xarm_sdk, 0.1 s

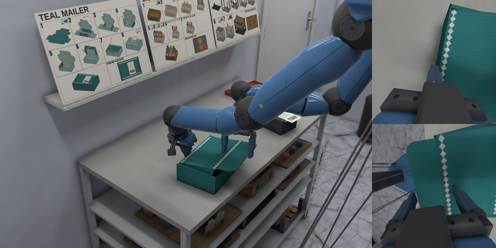R 443 36 119, -12 16 -98, 99 14 -10, 94. L 622 105 71, 6 -42 -91, -99 -13 -1, 0. Base. Camera -114 1022 840, 55 -68 -48, -78 -63 0
right.set_servo_cartesian([442.9, 35.9, 118.8, -174.5, -9.9, 97.1])
right.set_gripper_position(848)
left.set_servo_cartesian([621.7, 104.9, 71.4, -179.7, -25.0, -82.7])
left.set_gripper_position(0)
base.move(0.0, 0.0, 0.0)

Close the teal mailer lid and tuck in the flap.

right.set_servo_cartesian([450.6, 39.4, 115.5, -174.4, -9.9, 96.1])
right.set_gripper_position(850)
left.set_servo_cartesian([619.8, 104.4, 71.0, -179.9, -25.0, -82.9])
base.move(0.0, 0.2, 0.0)
